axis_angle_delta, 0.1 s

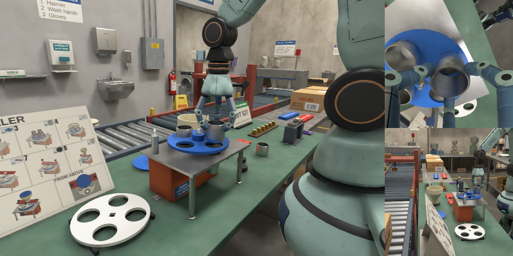R 310 -56 241, -1 -2 -100, -25 97 -1, 50, tips 0 -32 146, 29 17 146, -29 17 146. Base. Camera 101 548 426, 41 -86 -30, -90 -44 2

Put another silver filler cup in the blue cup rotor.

position: 0.3 0.4 -0.2; rotation: 0.93 -0.38 -0.05 0.5; gripper: 3.6; thumb: 0.0 1.0 -0.3; index: -1.3 -0.8 -0.4; middle: 1.3 -0.7 -0.4
base: 0.0 0.0 0.0
